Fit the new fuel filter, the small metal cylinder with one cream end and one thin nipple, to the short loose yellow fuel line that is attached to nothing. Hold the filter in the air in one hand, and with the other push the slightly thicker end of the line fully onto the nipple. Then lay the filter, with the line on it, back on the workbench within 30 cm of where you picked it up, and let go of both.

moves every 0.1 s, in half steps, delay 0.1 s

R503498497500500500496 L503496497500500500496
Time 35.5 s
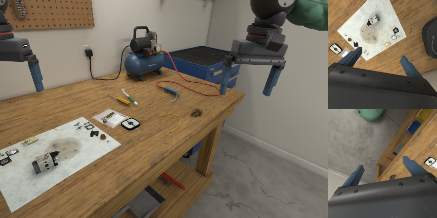C530 R554548357500600500400500493110e679510359 L402556360500600500400500493110e382546243

R497502506500504500500 L508500503
R485510519500508500489 L516506512500500500490e503490521
R473518533500514500500 L526512522e503494527
R466524542500520500491 L531520528500498500490e504492534
R455530555501526501500 L540524537e505488538
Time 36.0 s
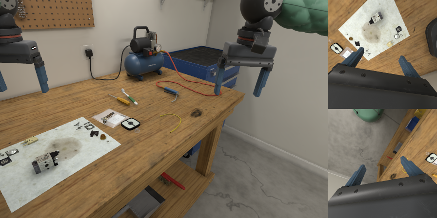C530 R550551362501600500400501501090e676511360 L406558363500600500400500493091e383545246

R448536564501530501489 L548528543501498501490e508484547
R443540571501532501500 L553530549
R439542575501532501490 L556532552501498499491
R440542577501534501500 L556532552
R440542577501534501490e420520522 L556534549500498500489
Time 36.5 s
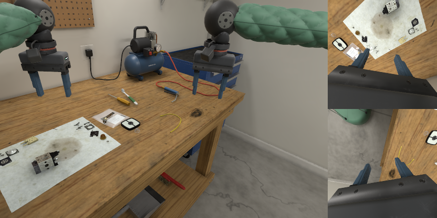C530 R534562381500600499404500529069e662514366 L418567376500600500400500491071e385541256

R439544575503534500500e417520519 L556534549
R439544575503534500489e413526520 L555534550501498499490
R440548574501536501500e416534521 L553536549
R443554571501538501489e417538519 L552542547503498500489e520494566
R448558564501536501500e420540517 L548546543e517508563
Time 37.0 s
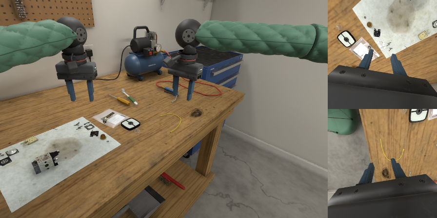C530 R517575402500600499419501558038e642519370 L432578391500600500401500489040e389533270

R449564560501536501492 L545550540500498500493
R458562552503534500500 L540548534
R466556542503530500495 L534546528501500499495
R473546533501526501500 L526536519
R481536523501520501500 L519528515
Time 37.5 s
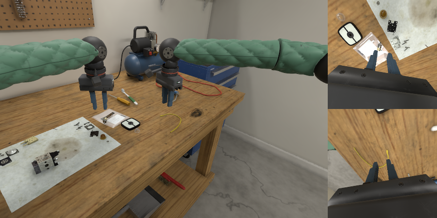C530 R505593417500600499442501581024e624529374 L443593401500600500401500488027e393534284

R491522514501512501500 L514516509500498500500
R497506506501506501500 L507504502
hold
R502496496
Re480506499
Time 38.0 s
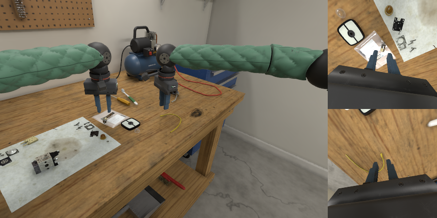C530 R503596419500600500447500585024e622531374 L444596402500600500401500487027e394535286

hold
hold
L503492497
Le507494513
hold
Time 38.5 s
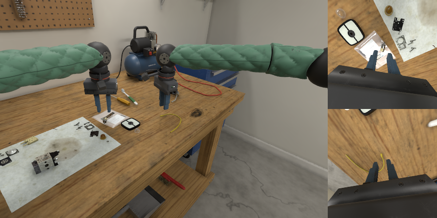C530 R503597419500600500447500585024e622530374 L444595402500600500401500487027e394535286

L503496497
hold
R501500499 L503498497
R501510499 L501508499
R502522496 L501518499501500501500
R502530496 L501526499
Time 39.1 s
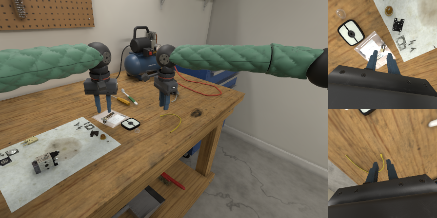C530 R503598419500600500447500585024e622531374 L444596402500600500401500487027e394534286

R503532497501500499500 L500530500
R501528499 L500530497
R500522497 L500524497
R503514497 L501516499
R504508499 L503510497e506500516
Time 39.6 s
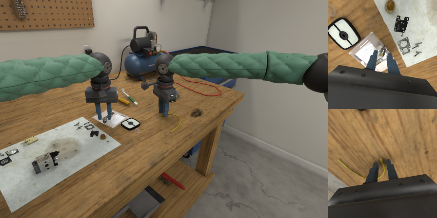C530 R503607419501600500447500585024e622536375 L444605403500600500401500487027e394538286

L503504497
hold
hold
R501498499501500501476 L501496499500498500484
hold
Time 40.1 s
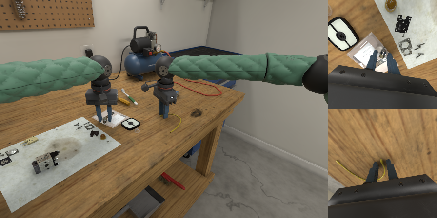C530 R503608419500600500447500585024e622536375 L444606403500600500401500487027e394537286

R503498497500500500500
hold
hold
hold
R502490496 L503490497500500500496
R502478496 L503478497
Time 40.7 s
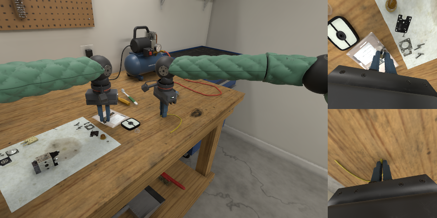C530 R503607419500600500447500585005e622536375 L444606403500600500401500487014e394537286

R501466499 L503464497
R501456499e482490495 L503454497
R503454497 L503454497
R503460497 L503460497
R501474499 L501474499
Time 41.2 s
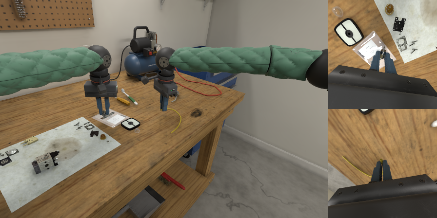C530 R503598419500600500447500585005e622531374 L444597402500600500401500487014e394535286

hold
L501494499
hold
hold
hold
R503494497
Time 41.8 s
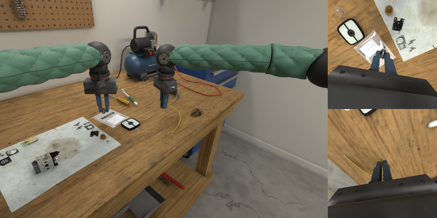C530 R503597419500600500447500585005e622530374 L444595403500600500401500487014e394534286

R504494496
R504494496 L502496496
hold
hold
R503492497501498501500 L503492497501502501490
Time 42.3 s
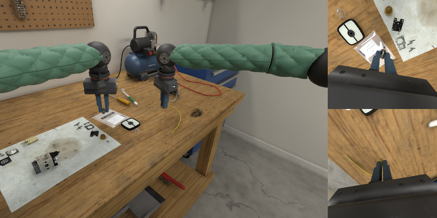C530 R503596419500600500447500585005e622530374 L444595402500600500401500487014e394535285

R501474499506492503500 L506474497500512506500e511486515
R499454501510482507500 L509452498500524508500e516476520
R496432498512474510500 L513432496499534514500e518470519
R493416498516466515500 L514416495501542518500e520464519
R492402500519460518500e519478494 L516402496503552521500e519462515
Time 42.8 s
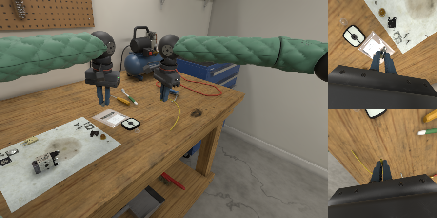C530 R502585419494600507435490575005e626526373 L445584402492600501401492507014e396530286

R489394500519456521500e523484495 L520394498505558523500e518462511
R487402498517456525500e525500501 L524402500508558523500e515468508
R485410498516454526500e525516507 L530412500510560523500e513474502
R480430496513452529500e522534512 L535428500513562520500e506482497
R478444493511452530500 L543444499516562520500e500490492
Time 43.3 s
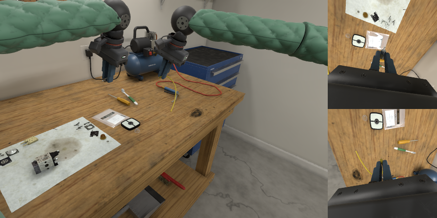C530 R498560419468593516415464540005e636521371 L451560402476596517422471555014e399520285

R476460492509450530500 L550460498519562518500e495504491
R476470489506450533500 L558470498521564516500e489512488
R477476486501450534500 L559476500522564512500e486520485
R478476485500450533500 L562478497522564509500e484526482
R478476485497450532500 L564476496525564507500e481530479
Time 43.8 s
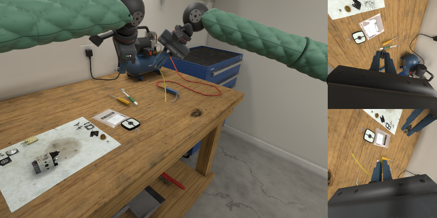C530 R492551417439579499421439498005e642536376 L465551402481586547470449581014e397520280

R479476484494452532500 L565476494527566503500e480534478
R481476482490450534500 L568476494527566500500
R482476481487450531500 L570476493524564497500
R484476482483450529500 L571476492524566494500
R485476481483452526500 L568478491523564490500e485538489
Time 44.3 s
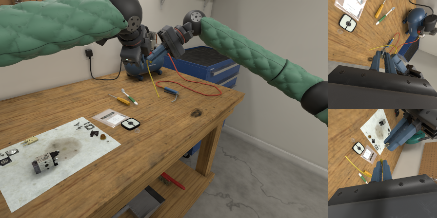C530 R486545413427557462449418473005e633558380 L483546401515572567518431570014e392529273

R490478480483456523500 L560478491522556488500
R497478479485462519500 L550478492519548488500
R504484480488472514500 L536484494512538489500
R506486483491480508500 L521488499506526492500
R508492488494488505500 L510492502504514496500
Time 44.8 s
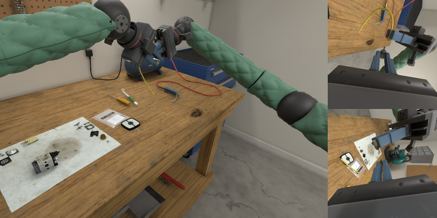C530 R484541409437538433474408472005e616568378 L495542400550559563537419545014e389537271

R509494489 L503494503
Re492498500
R504496496 L501496499
hold
hold
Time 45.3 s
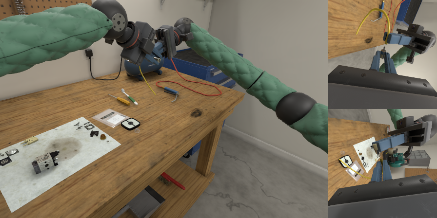C530 R485540407439536430477407473005e615569378 L495541401554557562538418543014e388538272

hold
R503496497
L504496499
L504498499
hold
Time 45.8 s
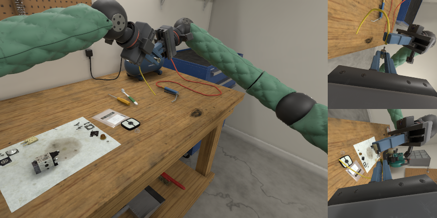C530 R485540407439536430477407473005e615569378 L495541401554557562538418543014e388538272

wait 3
R503496497
hold
R504498496
R506500497501502501500
R506500497
R506498497501500501500
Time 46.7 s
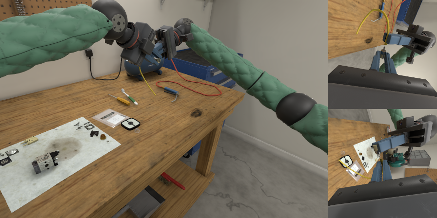C530 R486541407438536430477407472005e616570379 L495541401554557562538418543014e388538272

R504496496501500501500
R503496497
hold
hold
hold
hold
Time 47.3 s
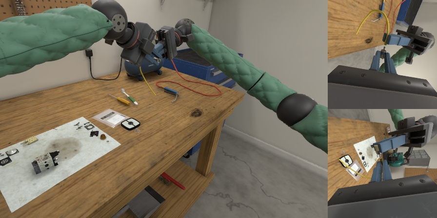C530 R486541407438536430477407472005e616570379 L495541401554557562538418543014e388538272

R504498496500502500500
R506498495
R507498496501502501500
R506496495
R507496493
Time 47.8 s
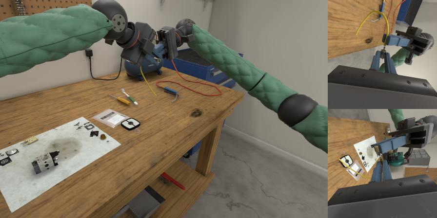C530 R486541407437536431477407472005e618570379 L495541401554557562538418543014e388538272

R509496492
R510498491
R512498489501500499500 L501496499499500501500
R512498489503500497500 L500496500497500503500
R512496489506498495500 L499494501494498505500
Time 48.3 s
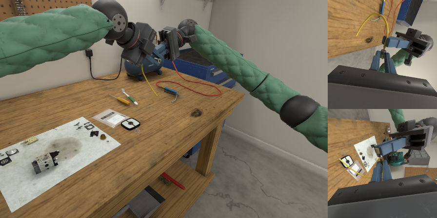C530 R488541406436536432477407472005e620571379 L496541401554558561538418543014e389538272

R512496489509498489500 L497494503493498510500
R509496489510498488500 L496494504490498512500
R509498489513496488500 L496496504488498514500
R507498490515496486500 L496498504488498514500
R507498490515498486500 L494496505488498514500
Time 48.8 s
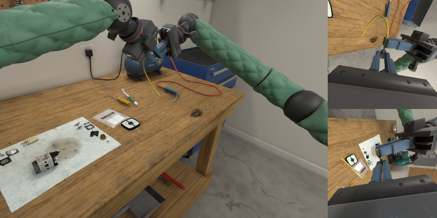C530 R489541405439547436470412464005e621566379 L496541400550567555545426550014e391533276

R509496489512498486500 L494496505488496514500e519474526
R510496491512498486500e486466497 L496496504489496515500e520472525
R510496491512496489500e487468495 L496496504492498512500
R509496489507496493500 L496494504495498510500
R507498490500498497500 L493496504500498503500
